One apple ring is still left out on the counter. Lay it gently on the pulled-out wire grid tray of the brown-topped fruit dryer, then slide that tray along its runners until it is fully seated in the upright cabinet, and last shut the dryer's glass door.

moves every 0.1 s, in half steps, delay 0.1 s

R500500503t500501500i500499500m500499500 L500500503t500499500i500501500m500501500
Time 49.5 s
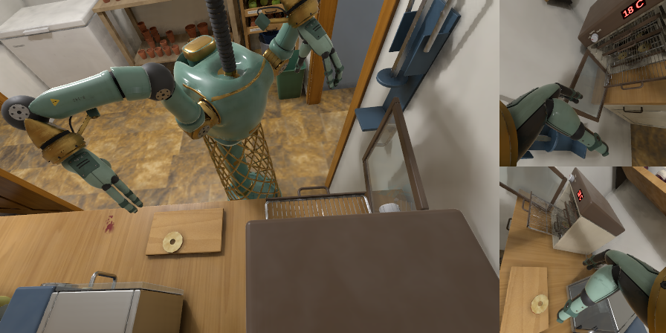C556 R420594305500600500571500430081t513490603i518589604m503590605e442563351 L527584368500600500429500570081t513510603i518411604m503411605e531565431

R500508503t500504501i500497501m500498500 L510502504498500499500t500496501i500503501
R499524502500498500500t500519504i500488503m500493501 L526506501497502497500t500481504i500512503m500507501
R498546496500496500500t500508502i500494501m500498500 L551510497494502495500t500492502i500506501m500502500
R498568493498494499500t500499500i500501500m500498500 L576516492491502492500t500501500i500499500m500502500
R498584490497492500500t500492498 L591520490489504491500t500508498
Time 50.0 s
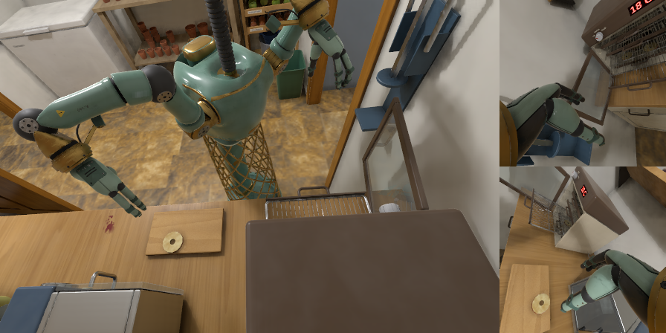C556 R420602304501600500573500431069t513501606i518580606m503585606e443564350 L535585367503600497430504571069t513499606i518420606m503415606e534566432

R496592489499492502500i500504499e503520463 L600520489491504489500i500496499
R494596489500492500500e500526452 L603520489489504488500
R494598489500492500500 L601520488486504488500
R494598489500492500500 L597520489488504489500
R495596490499492502500 L593518491488502489500
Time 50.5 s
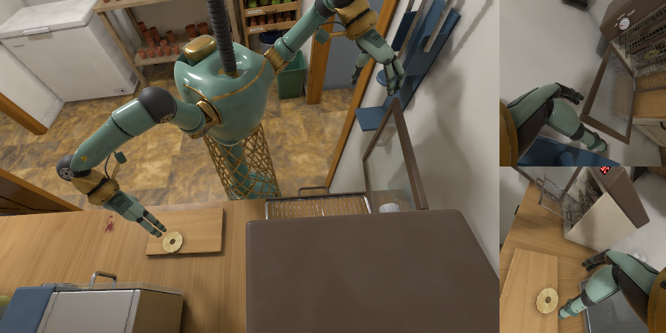C556 R419628300501600500578499437080t513493604i518585605m503585605e442569341 L563591362511598487433517573080t513507604i518415605m503414605e546574436

R495592490499492502500 L576514495489502491500
R495586490498492499500 L552510498492502493500
R495568493498494499500 L530506499
R497546495499496502500
R498524499
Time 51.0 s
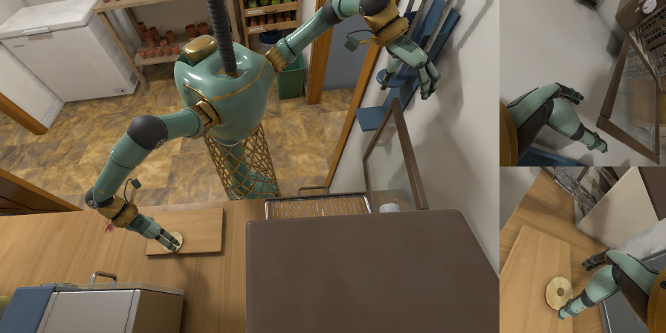C556 R418650297502600499582498443080t513493604i518585605m503585605e435578331 L578594360516597481436525572080t513507604i518415605m503414605e552580437

R500508503 L500500506498500499500
hold
hold
hold
hold
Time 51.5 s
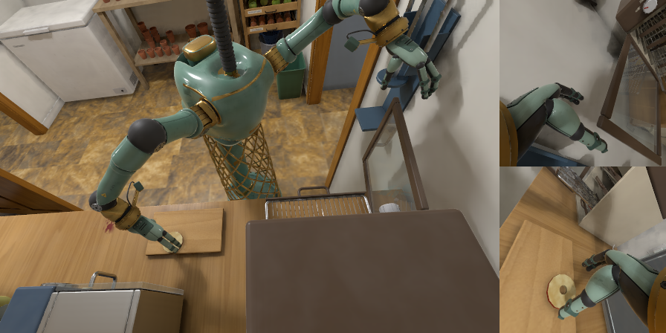C556 R418653297501600499582499443080t513493604i518585605m503585605e434579330 L578594360517597480436526572080t513507604i518415605m503414605e552580437

hold
R499498504 L498500506
hold
hold
hold
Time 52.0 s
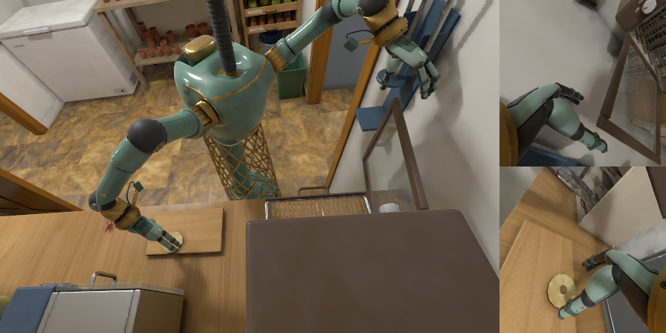C556 R418652297501600499582499443080t513493604i518585605m503585605e434579330 L578594360517597480436526572080t513507604i518415605m503414605e552580438

hold
R499516504
R499534504
R500546506
R499548504
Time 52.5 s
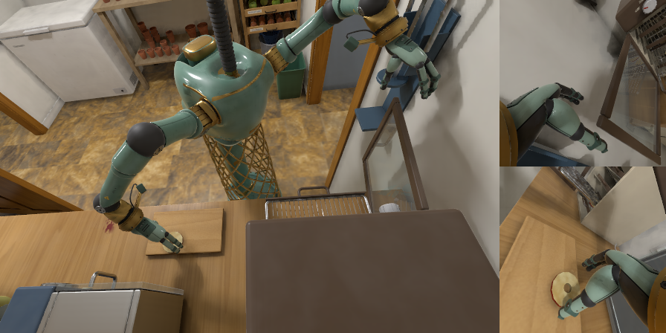C556 R418657297501600499582499443080t513493604i518585605m503585605e433581329 L578594360517597480436526572080t513507604i518415605m503414605e552580437

R500536503
R500520503
R502508504
hold
hold
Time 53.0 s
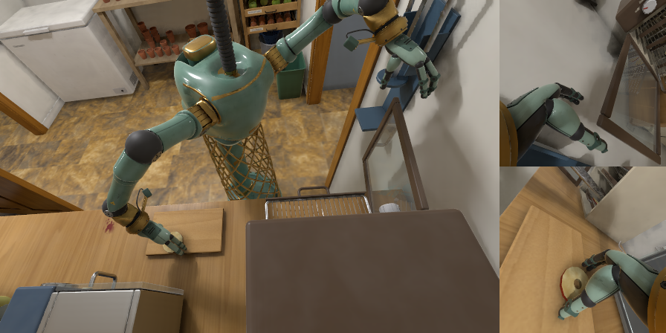C556 R418664297501600498582498443080t512493604i518585605m503586605e431584327 L578594361517597480436526572080t513507604i518415605m503414605e552580438

hold
R500504503t501506500i500494500m501494500
R500502503 L499500502
Rt501506500
Rt500507501i500495500m500494501
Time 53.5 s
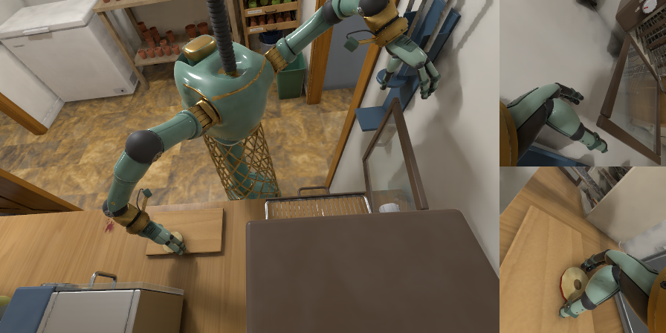C556 R418664297501600499582498443074t512495604i518580605m503583605e431584327 L578594360517597480436526572080t513507604i518415605m503414605e552580437

Rt500508501i500495500m500494501
Ri500495500m500494501
Ri500495500
Ri500495500m500495500
Rt501505500i500495500m500495500
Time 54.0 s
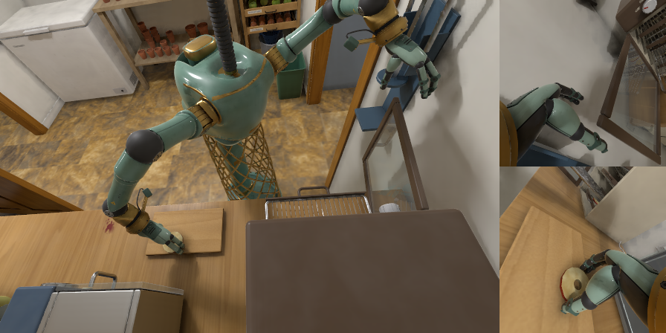C556 R418664297501600499582499443065t512500604i518574605m503580605e431584327 L578594361517597480436526572080t513507604i518415605m503414605e552580437

Rt501501500i500501500m500495500
Ri500501500m500495500e492498503
Rm500495500e481492513
Rm500495500e474488517
Rm500495500e470488519
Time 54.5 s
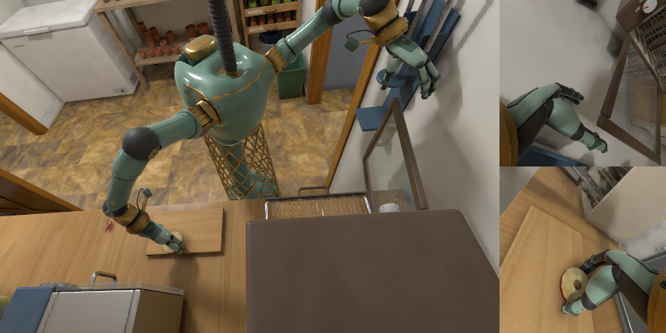C556 R418664297501600499582499443063t512499604i518574605m503575605e429583328 L578594360517597480436526572080t513507604i518415605m503414605e552580437

Rm500495500e470490519
R497492503t500504500i500498500m500499500
R497476503
R507454504m500501500e532478506
R520436507500498500500
